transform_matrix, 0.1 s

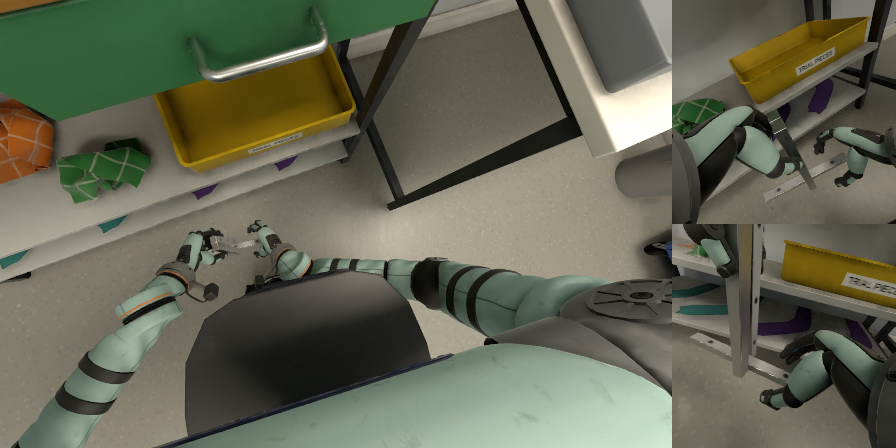R 348 101 267, 0 54 -84, 100 0 0, 51, tips 13 8 104, 18 71 105, 3 72 105. L 352 155 380, -4 -43 -90, -100 -5 7, 17, tips 13 -19 105, 13 -60 105, 5 -38 53. Base. Head -15 55. Camera 309 -18 1010, 5 -15 -99, -22 -97 14
right matrix: -0.003 1.000 -0.001 0.348 0.839 0.004 0.545 0.101 0.545 0.001 -0.839 0.267; gripper: 0.051; thumb: 0.013 0.008 0.104; index: 0.018 0.071 0.105; middle: 0.003 0.072 0.105
left matrix: 0.077 -0.996 -0.039 0.352 -0.902 -0.053 -0.429 0.155 0.425 0.069 -0.903 0.380; gripper: 0.017; thumb: 0.013 -0.019 0.105; index: 0.013 -0.060 0.105; middle: 0.005 -0.038 0.053
base: 0.000 0.000 0.000
head: -0.263 0.960

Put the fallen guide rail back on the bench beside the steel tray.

right matrix: -0.003 1.000 -0.002 0.349 0.839 0.003 0.545 0.106 0.545 0.000 -0.839 0.259; thumb: 0.013 0.007 0.104
left matrix: 0.077 -0.996 -0.039 0.352 -0.902 -0.053 -0.429 0.155 0.426 0.068 -0.902 0.383; gripper: 0.002; thumb: 0.018 -0.053 0.090; index: 0.018 -0.026 0.091
head: -0.262 0.960
